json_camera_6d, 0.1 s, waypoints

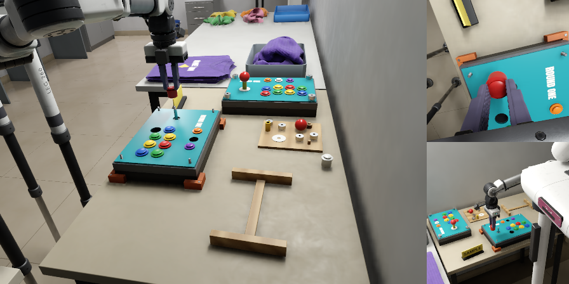R -125 -169 938, 8 85 52, 97 5 -22, 22. Base. Camera 480, -7 -85 -52
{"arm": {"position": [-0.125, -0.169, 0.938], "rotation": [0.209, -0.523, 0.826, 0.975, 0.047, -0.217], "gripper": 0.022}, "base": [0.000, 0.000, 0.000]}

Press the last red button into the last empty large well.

{"arm": {"position": [-0.154, -0.142, 0.870], "rotation": [0.209, -0.520, 0.828, 0.976, 0.060, -0.209], "gripper": 0.000}, "base": [0.000, 0.000, 0.000]}
